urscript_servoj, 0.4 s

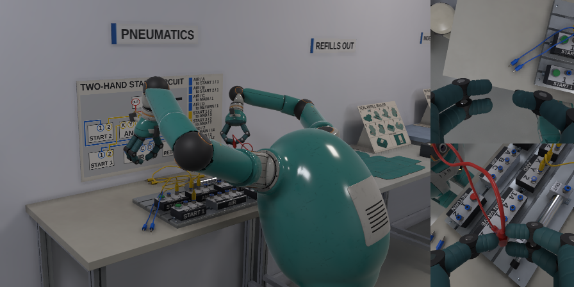R joints 113 75 -68 92 139 -94 22, 455 -157 1039, -36 48 -80, 87 49 -9, 6, tips 0 -13 130, 12 11 131, -12 11 131. L joints 106 129 -49 121 -61 95 -63, 346 421 1101, 28 0 -96, 0 -100 0, 21, tips 0 20 130, 12 -19 131, -12 -18 130. Torso joints 392. Base. Camera -709 1297 1489, 64 -73 -24, -75 -66 2
servoj([1.9783, 1.3047, -1.1793, 1.6004, 2.4174, -1.6388, 0.3830]) # right
rq_move(242) # right
set_thumb([0.000, -0.013, 0.130]) # right
set_index([0.012, 0.011, 0.131]) # right
set_middle([-0.012, 0.011, 0.131]) # right
servoj([1.8418, 2.2550, -0.8469, 2.1094, -1.0603, 1.6566, -1.1007]) # left
rq_move(212) # left
set_thumb([0.000, 0.020, 0.130]) # left
set_index([0.012, -0.019, 0.131]) # left
set_middle([-0.012, -0.018, 0.130]) # left
set_torso([0.392])
set_base([0.000, 0.000, 0.0000])

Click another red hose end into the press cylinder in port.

servoj([1.7965, 1.1530, -1.1503, 1.3930, 2.5916, -1.5479, 0.0890]) # right
rq_move(255) # right
set_thumb([0.000, 0.003, 0.119]) # right
set_index([0.012, -0.002, 0.123]) # right
set_middle([-0.012, -0.002, 0.124]) # right
servoj([1.8432, 2.2555, -0.8446, 2.1082, -1.0585, 1.6588, -1.1010]) # left
set_middle([-0.012, -0.017, 0.130]) # left
